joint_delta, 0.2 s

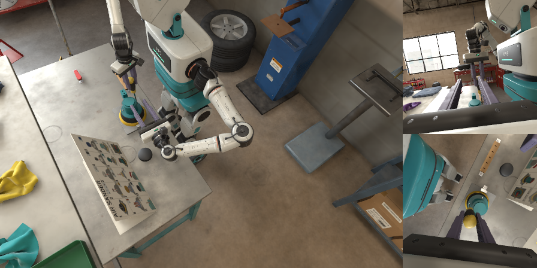R joints 152 4 -122 110 -30 61 141, 311 2 238, 0 0 -100, 95 32 0, 33. L joints 105 86 -118 113 5 65 -106, 354 177 307, -1 -100 6, -100 1 0, 48. Torso joints 395. Base. Camera 536 782 1203, -33 -34 -88, -82 57 8

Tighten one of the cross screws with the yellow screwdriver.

R473519528497464522397467 L500499500500500500500500 B500500500
